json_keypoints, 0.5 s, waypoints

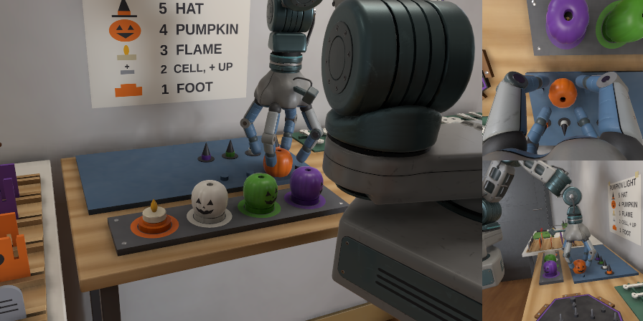R 468 -65 59, 0 0 -100, 90 43 0, 72, tips 0 -45 157, 45 0 158, 0 46 158, -45 0 158. Camera -85 557 377, 67 -63 -38, -67 -74 4
{"arm": {"points": [468.0, -64.8, 178.7, 426.0, -84.3, 58.8, 509.4, -44.9, 58.6], "thumb": [0.0, -45.3, 157.2], "index": [45.3, 0.0, 157.7], "middle": [0.0, 46.0, 157.8], "ring": [-45.2, 0.0, 157.6]}}

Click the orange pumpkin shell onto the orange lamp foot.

{"arm": {"points": [467.8, -64.6, 163.2, 427.4, -83.5, 43.2, 507.9, -45.5, 43.2], "thumb": [0.0, -39.8, 157.2], "index": [38.7, 0.0, 157.8], "middle": [0.0, 39.4, 157.9], "ring": [-39.2, 0.0, 157.7]}}
